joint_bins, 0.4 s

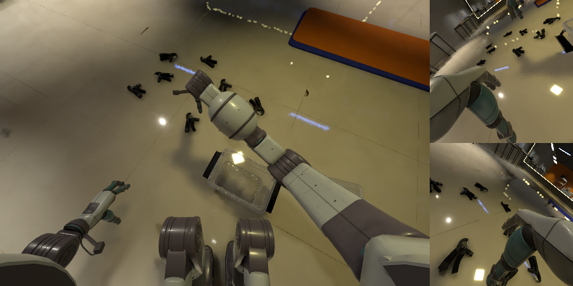R joints 76 9 -47 93 0 -81 48, 828 77 277, 0 0 -100, 100 0 0, 119, tips 21 -14 152, 30 130 154, 6 130 155. L joints -24 29 23 135 25 -31 12, 304 408 239, 0 0 -100, -100 0 0, 119, tips 21 13 152, 30 -130 154, 6 -130 154. Torso joints 14. Base. Head 0 69. Camera 322 0 917, 36 0 -93, 0 -100 0

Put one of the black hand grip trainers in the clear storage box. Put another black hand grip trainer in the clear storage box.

128 128 128 128 128 128 128 255 128 128 128 128 128 128 128 128 128 128 128 128 128 128 128 128 255 128 128 128 128 128 128 128 128 128 128 146 183 147 128 128
